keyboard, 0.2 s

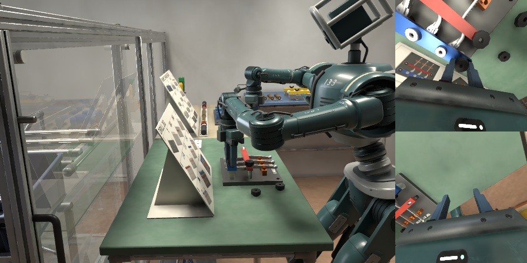R 236 358 1620, 0 100 1, 44 -1 90, 56. L 101 412 1227, 0 100 -1, 35 -1 -94, 29. Base. Camera 493, -1 24 97, 100 4 0

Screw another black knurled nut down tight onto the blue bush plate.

L> i1 e24 x29
